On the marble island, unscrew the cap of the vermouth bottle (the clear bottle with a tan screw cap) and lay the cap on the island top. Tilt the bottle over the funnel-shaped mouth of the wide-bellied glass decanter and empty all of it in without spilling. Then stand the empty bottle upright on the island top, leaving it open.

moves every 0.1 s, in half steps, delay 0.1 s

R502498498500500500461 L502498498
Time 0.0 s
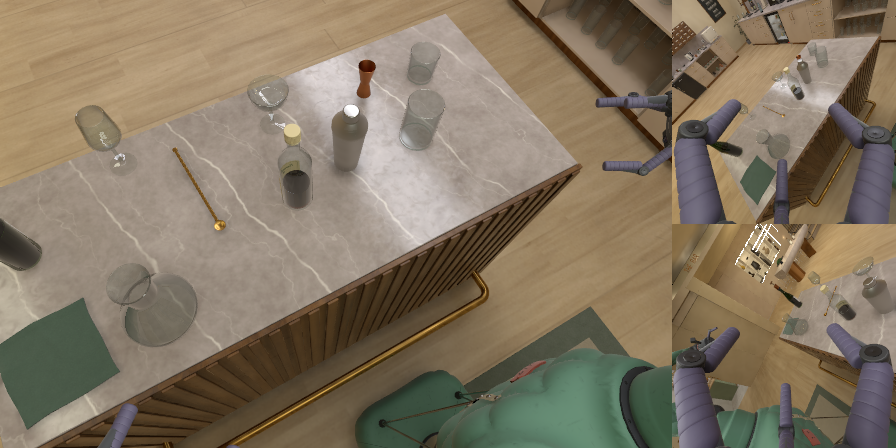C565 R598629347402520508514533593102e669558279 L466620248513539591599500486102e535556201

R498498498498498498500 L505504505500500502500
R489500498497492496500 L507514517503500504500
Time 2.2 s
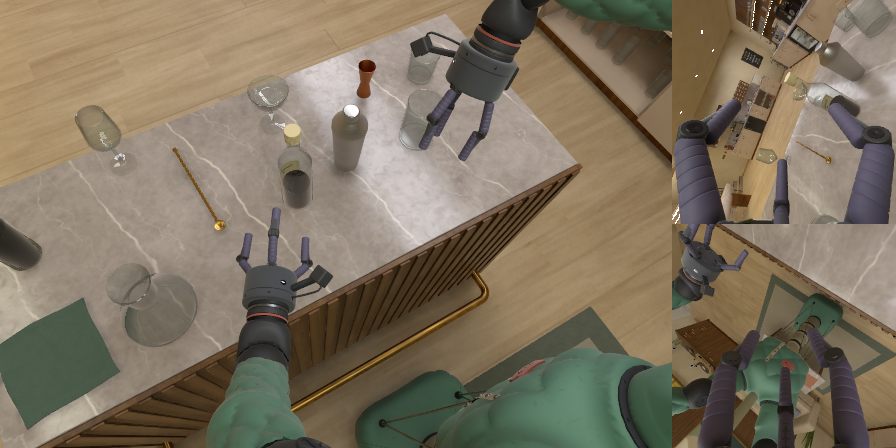C565 R542650353478590463501538592063e620574318 L481686335502510599582557492102e495601238

R429540511537502471500 L522576610512500518500
R429542511540504474500 L521576610512500518500
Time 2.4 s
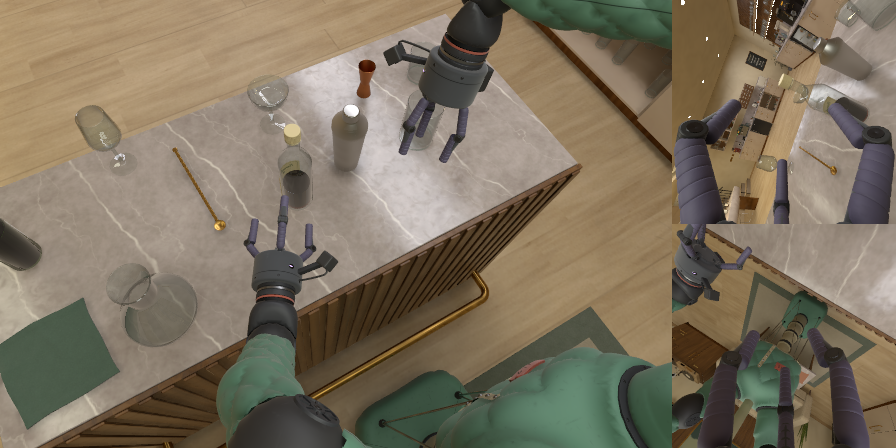C565 R537653354485594470504531595063e616575318 L482691342502508600580560493102e494605242

R433540510541504478500 L520574608510498519500
R437538512539504482500 L519568602509498517500
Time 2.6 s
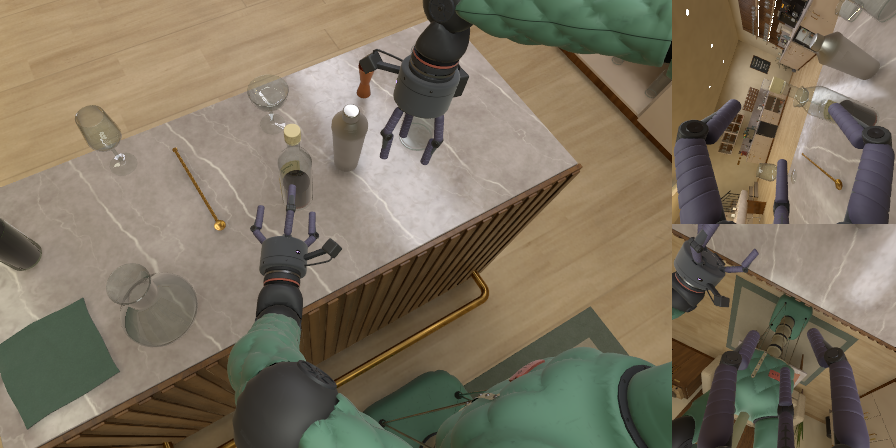C565 R529658355494599484508516598063e605579316 L484700354502504600575566496102e494619255

R453528509532504488500 L518554584507498515500
R471518505521504492500 L513538561506500509500
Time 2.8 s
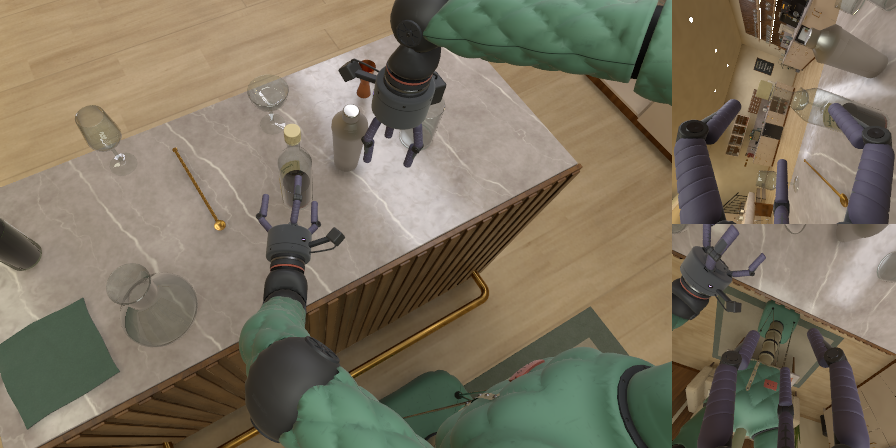C565 R524661356498600495510505599063e599581315 L486705363502502600572569497102e495627261

R488508502511502496500 L509520535503500506500
hold
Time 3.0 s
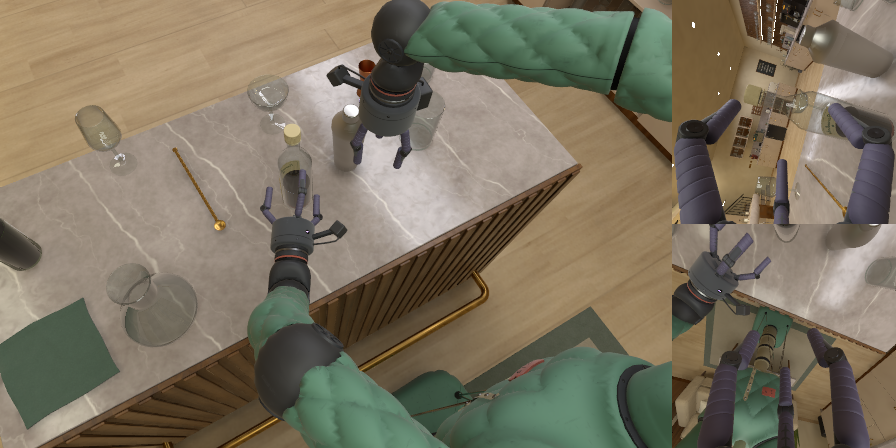C565 R522662357500600499511501599063e597582314 L486708367502500600571571498102e496631264

L503500504500498502500
hold
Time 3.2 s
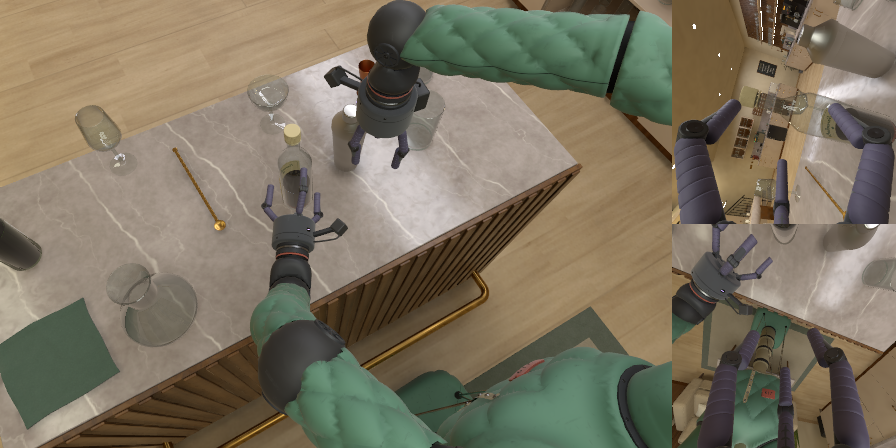C565 R522662357500600500511500599063e597582314 L486708367502500600571571498102e496632265

L502496500
hold
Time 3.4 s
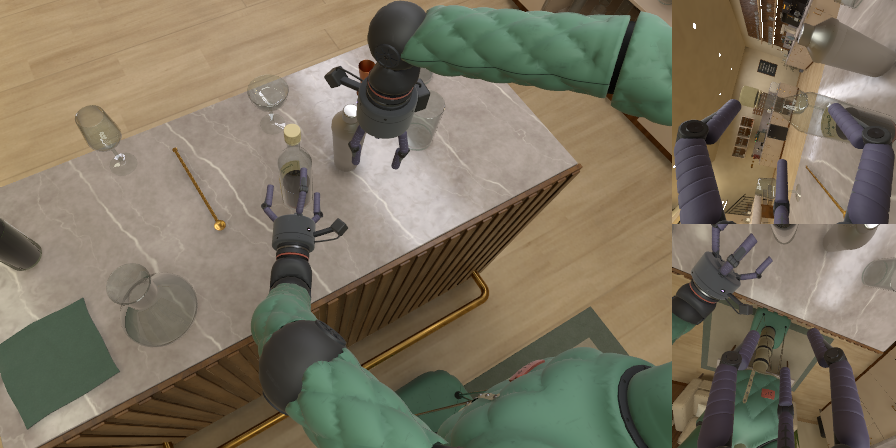C565 R522663357500600500511500599063e597582314 L486708368502500600570571499102e496632265

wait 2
R507496497 L506492499
R507494497
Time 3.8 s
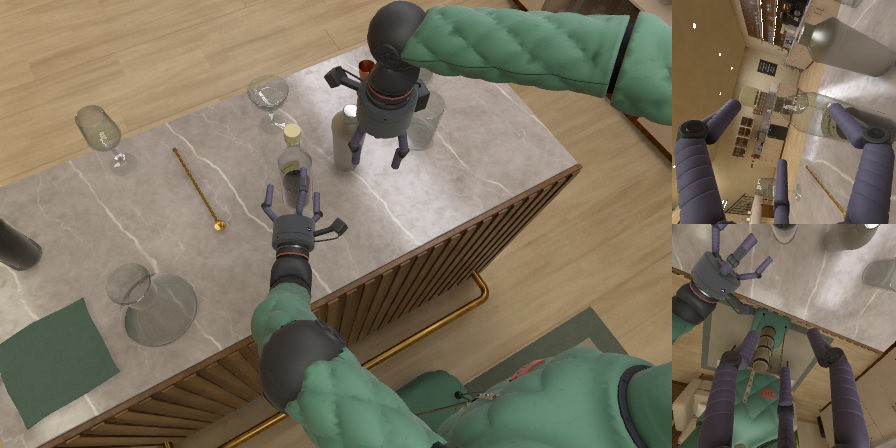C565 R522663357500600500511500599063e597582314 L486708367502500600570571499102e496632265

hold
hold
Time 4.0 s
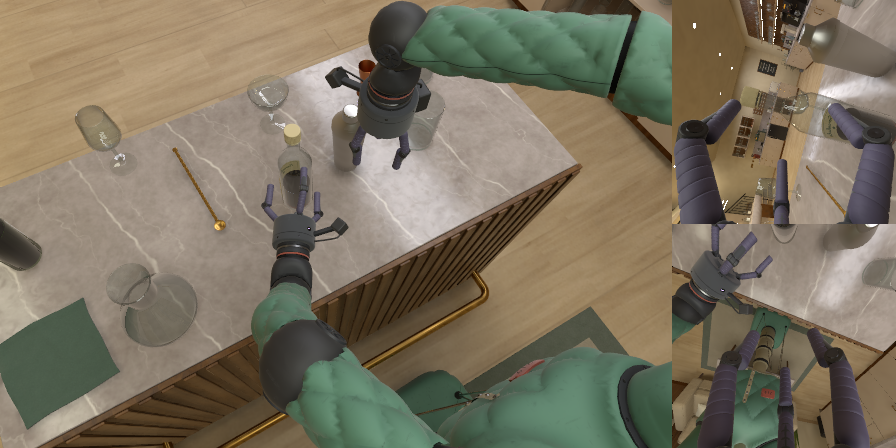C565 R522662356500600500510500599063e597582314 L486708368501500600570571499102e496631265

R504496499
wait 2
L503498507
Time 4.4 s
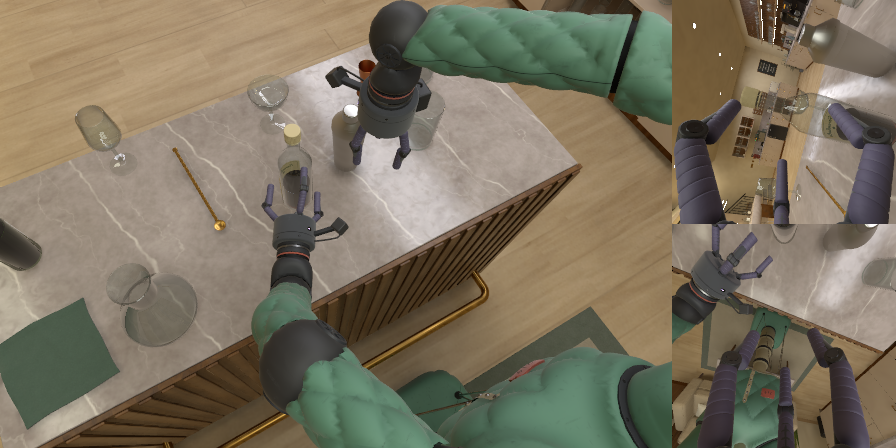C565 R522662356500600500510500599063e597581314 L487708368502500600570571499102e496631265

L502500520
L502506542
